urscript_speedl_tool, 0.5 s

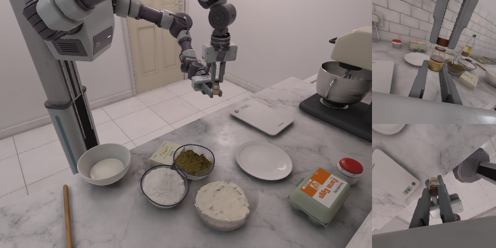R 116 365 769, 1 100 1, -98 1 -18, 18. L 120 410 758, 30 0 -95, -95 -1 -30, 25. Camera 542, 1 58 81, 100 -1 0

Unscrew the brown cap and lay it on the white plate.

speedl(in_tool([-0.002, 0.000, -0.003, 0.00, -0.01, -2.04]), a=5) # right
rq_move(225) # right
speedl(in_tool([-0.001, 0.006, -0.001, -0.32, 0.00, -0.01]), a=5) # left
rq_move(205) # left
